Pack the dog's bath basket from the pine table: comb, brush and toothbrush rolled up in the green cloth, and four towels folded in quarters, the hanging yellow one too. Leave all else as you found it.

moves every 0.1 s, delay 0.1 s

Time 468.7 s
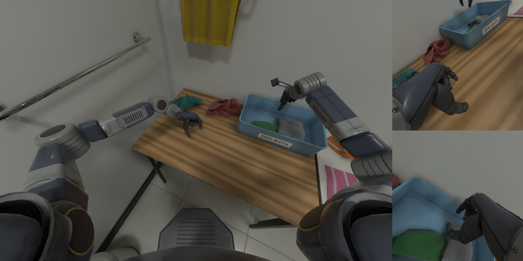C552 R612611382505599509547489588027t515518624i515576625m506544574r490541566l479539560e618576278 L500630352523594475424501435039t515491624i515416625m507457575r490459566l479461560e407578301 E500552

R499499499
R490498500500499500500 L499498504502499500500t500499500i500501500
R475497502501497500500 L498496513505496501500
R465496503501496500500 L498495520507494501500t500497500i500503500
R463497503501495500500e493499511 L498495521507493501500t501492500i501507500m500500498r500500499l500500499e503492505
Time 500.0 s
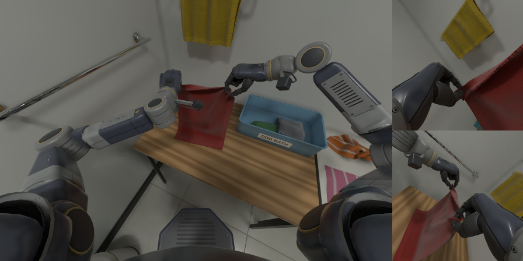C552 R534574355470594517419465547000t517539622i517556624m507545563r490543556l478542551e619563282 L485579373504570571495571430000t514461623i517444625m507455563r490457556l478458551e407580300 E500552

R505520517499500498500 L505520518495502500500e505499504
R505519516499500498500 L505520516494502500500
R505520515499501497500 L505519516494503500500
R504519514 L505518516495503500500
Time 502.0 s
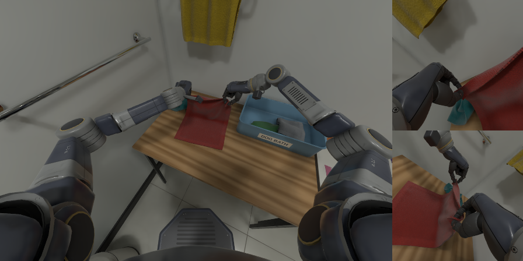C552 R542606379482598511417479552000t516539623i517556624m507545563r490543556l478542551e608572293 L493610398509588546482547414000t515461623i517444625m507455563r490457556l478458551e417578307 E500552

hold
R496505490 L496504491497501500500
R493512482499500499500e506503492 L493510484494501501500
R492515479 L491513481492501502500
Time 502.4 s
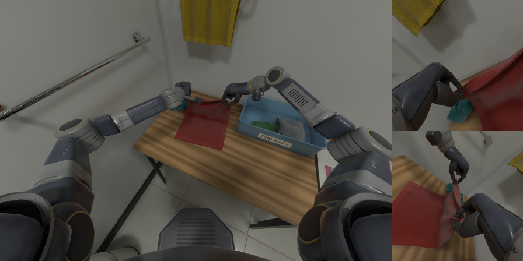C552 R541608376483598511417480552000t516539623i517556624m507545563r490543556l478542551e609573292 L492611396510590543481544412000t515461623i517444624m507455563r490457556l478458551e416578306 E500552

R492515479499500499500 L491513481492502502500
R492516479499500498500 L492514482493502502500
R492517479 L491516482493501502500e492498496
R491519477499500498500 L491518481492501502500
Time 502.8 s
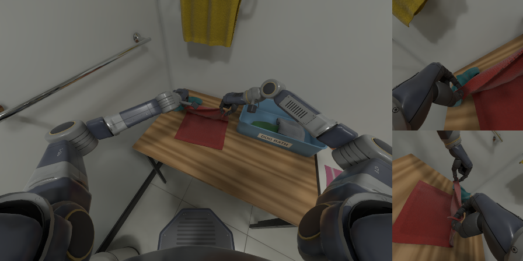C552 R538615367485598510416482552000t516539623i517556624m507545563r490543556l478542551e612575288 L488618388508594533478534409000t515461623i517444624m507455563r490457556l478458551e412578304 E500552

R491521476498500498500e504504493 L490518480492502502500
R490522477498500498500 L491521479492502502500
R490523477498500497500 L491521479493501502500
R491523479498500497500 L492521482493501502500
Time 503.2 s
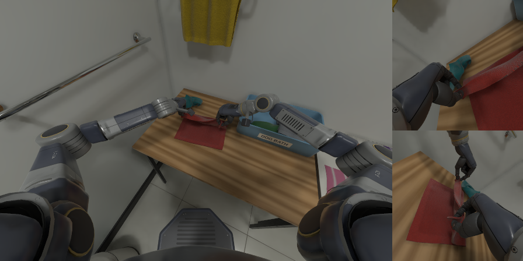C552 R534625358488599507416486553000t516539623i517556624m507545563r490543556l478542551e614578284 L484627379505598521475522406000t515462623i517444624m507455563r490457556l478458551e408578301 E500552

R493521482499500497500 L493519484493502501500e496500497
R495519485 L494517487494501501500t501491497
R496517488499500499500 L495515489495500501500
R496515489499500499500e499503499 L496514490496500501500
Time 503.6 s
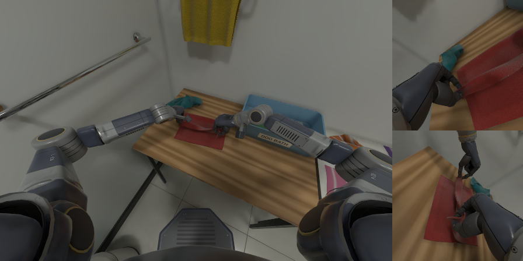C552 R531634350491599506416490553000t516539623i517556624m507545563r490543556l478542551e614581282 L481635372504599512473513405000t515462624i517444624m507455563r490457556l478458551e405580299 E500552

R496514490 L496513491497500501500
R497514491500500499500 L497512492497500501500
R497513493499500499500 L498511493497500501500
R498512495499500499500 L498510496497500501500
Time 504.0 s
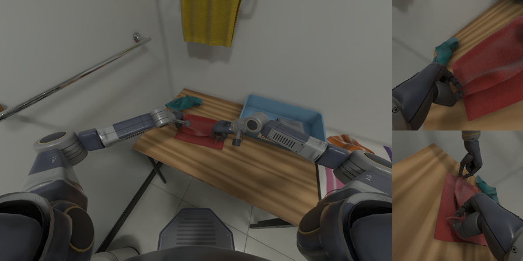C552 R530641347493600505416491553000t516539623i517556624m507545563r490543556l478542551e614583281 L480642369502600507473507404000t515462624i517445624m507455563r490457556l478458551e405582297 E500552

R498510496 L498508497497500501500
R499505498500500499500 L499504498498500501500
R500501499
hold
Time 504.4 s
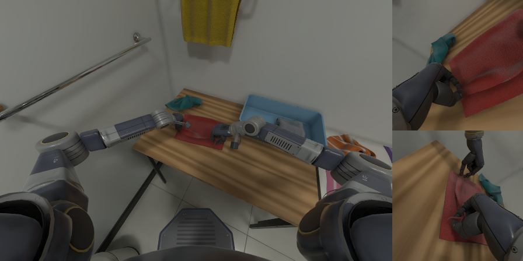C552 R529644346494600504416493553000t516539623i517556624m507545563r490543556l478542551e613585281 L479645367501600503473504404000t515462624i517445624m507455563r490457556l478458551e405583297 E500552

hold
R500500497500495500500 L499501497
R500502496500490500500 L498502494
R500502496500488500500 L498502492
R500502496500489500500 L498502492
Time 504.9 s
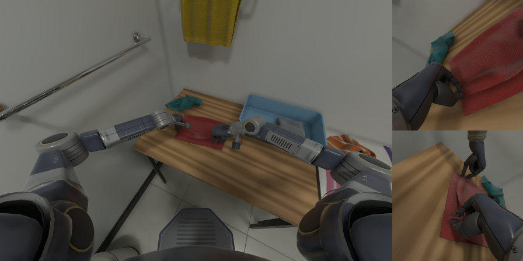C552 R529645345494600503412493547000t517539623i517556624m507545563r490543556l478542551e613585281 L479645367501600504473504404000t515462624i517445624m507455563r490457556l478458551e405583297 E500552

R501501496500491500500 L498502495
R501500497500493500500 L499500497t501491497
R501499498500494500500t499505499e499499503 L499499497t501494498i501505498m500500502r500501502l500501501e499496501
R501500499500495500500i500495499 L499500497t500502500i499498500m500502507r500501504l501502506
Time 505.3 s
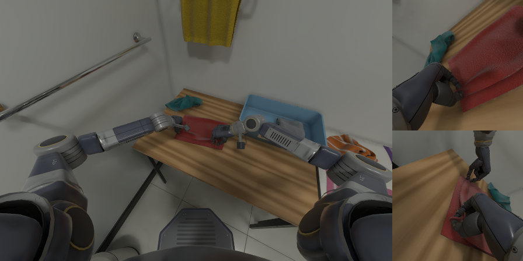C552 R530646344494600502406493534000t517539623i517556624m507545563r490543556l478542551e612587281 L478646365501600504473504404000t515462624i517445624m507455563r490457556l478458551e404584295 E500552

R502500499500495500500t499502500i500498500m500500502r500499502l500500501 L499500498t500506501i499493501m500501507r500502508l501502505
R502500498500494500500t499495501i499504501m500499504r500498506l500499503 L499500498t500508501i498492502m499501508
R502500498500494500500t499490501i499509501m500499509r500497507l501498507 L499499498t500508501i499492501r500501505l500500502
R502500499500495500500t499491501i499507501m500499506r500499507 L499500497t500505500i499496500l500500502
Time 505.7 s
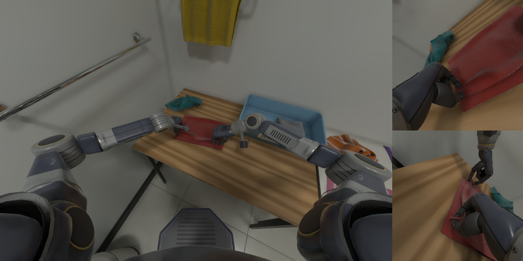C552 R530645343493600502404493526000t516538623i516557624m507544565r490541558l478541552e612587282 L478646364501600504473504404005t515467624i516439625m507456570r490460563l479461556e403583295 E500552

R502499498500496500500t499490501i499508501 L499500497t500505500i500496500m500500502r500500502
R503499496500496500500t500496500i500504500m499500502r500500502l500500502 L500499496t500503500l500500502
R504499496500497500500t500494500i500506500r500500502 L500498496t500505500i500495500
R505498496500497500500t500498500i500502500m500500502 L499499497t500503500i499497500
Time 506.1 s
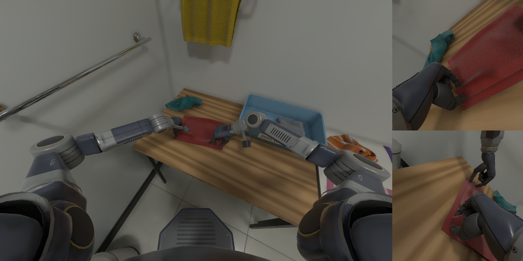C552 R532646343493600501402493519013t515527624i515566626m507543571r490540565l479539558e611587282 L477646363501600503473504404013t515473624i515433626m506456574r490460566l478461558e403584295 E500552

R505498496500497500500t500494500i500506500m500500502 L499499497t500506500i499495500
R505499496500497500500t500497500i500503500 L499499496t500503500i500497500
R504499496500497500500t500494500i500506500 L499499496t500506500i500494500
R504498496500497500500t500497500i499503500 L499499497t500502500i500497500
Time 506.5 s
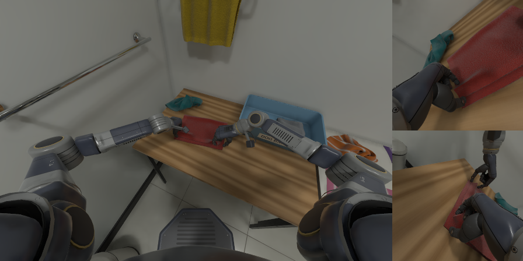C552 R534645341493600501401493514020t515522624i516572626m506543574r490540566l478540559e612587281 L477646362501600503473504404021t515478624i515428626m506456574r490460566l478461559e402584294 E500552

R504498496500496500500t500494500i499506500 L499499497t500506500i500494500
R504499497500497500500i500504500e501496501 L499499497i500496500
R502499498 L500499497
hold
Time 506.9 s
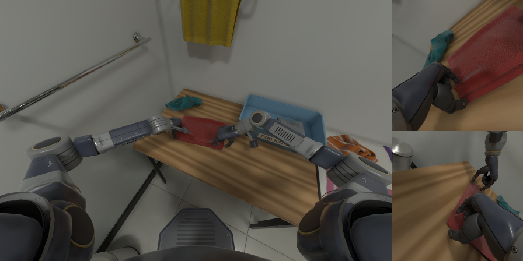C552 R535645340493600501401493509029t515517624i515577626m506543574r490540566l478540559e613587280 L477646361501600504473504404029t515484624i515422626m506456574r490460566l478461559e401584293 E500552

hold
hold
R502487498500501500500t500498500i500502500 L498489497502500499500
R503475498500502500500t500496500i500503500 L497478495504500499500i500499500
